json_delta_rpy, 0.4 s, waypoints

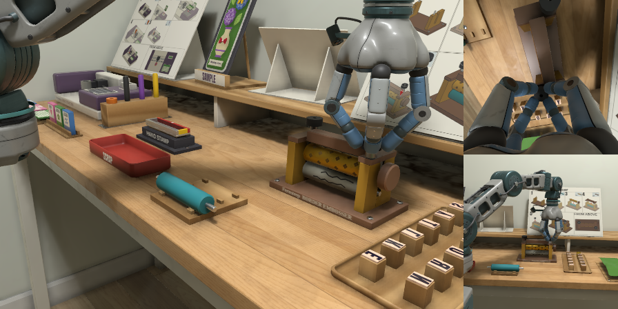R 605 -372 119, 0 0 -100, 48 -88 0, 21, tips 0 -20 155, 21 0 156, 0 19 156, -18 0 155. Base. Camera 87 -639 280, 65 69 -32, 73 -68 1

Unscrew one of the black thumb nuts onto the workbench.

{"arm": {"position": {"x": 1.7, "y": 3.4, "z": 0.9}, "rotation": {"roll": 0.4, "pitch": -0.1, "yaw": 52.3}, "grip": 0.03, "thumb": {"thumb_x": 0.0, "thumb_y": 9.6, "thumb_z": -4.5}, "index": {"index_x": -18.2, "index_y": 0.0, "index_z": -9.6}, "middle": {"middle_x": 0.0, "middle_y": -17.8, "middle_z": -9.7}, "ring": {"ring_x": 15.0, "ring_y": 0.0, "ring_z": -7.9}}}
